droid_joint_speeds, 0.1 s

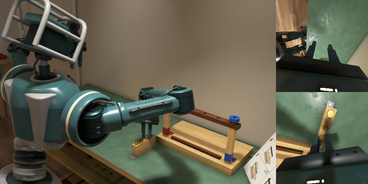R joints 98 33 -110 102 -86 73 37, 449 -122 77, 0 0 -100, -50 86 0, 16. L joints 122 63 -92 101 110 -113 -50, 400 331 335, -1 1 -100, 100 -2 -1, 39. Torso joints 364. Base. Camera -477 -886 764, 70 62 -36, 67 -74 2

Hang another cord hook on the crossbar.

[0.10, 0.03, 0.07, 0.04, 0.10, 0.11, -0.01, 1.00, 0.00, 0.01, 0.00, 0.01, 0.00, 0.00, 0.00, 0.64, 0.001, 0.000, 0.000, 0.00]
